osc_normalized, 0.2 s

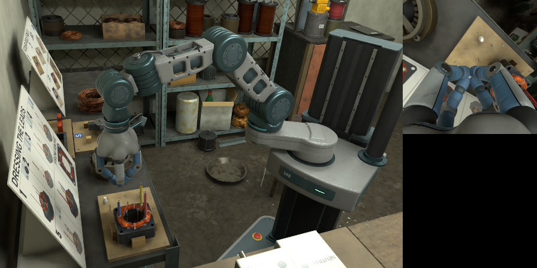R 596 -304 102, 0 0 -100, 59 81 0, 2, tips 0 -10 156, 10 0 157, 0 10 157, -11 0 157. Base. Camera 1033 282 704, -68 -51 -53, -64 77 8

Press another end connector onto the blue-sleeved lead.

[0.116, 0.141, 0.210, 0.000, 0.000, 0.000, 1.00, 0.000, 0.000, 0.000, 0.000, 0.000, 0.000, 0.000, 0.000, 0.000, 0.000, 0.000, 0.000, 0.000, 0.000, 0.000]
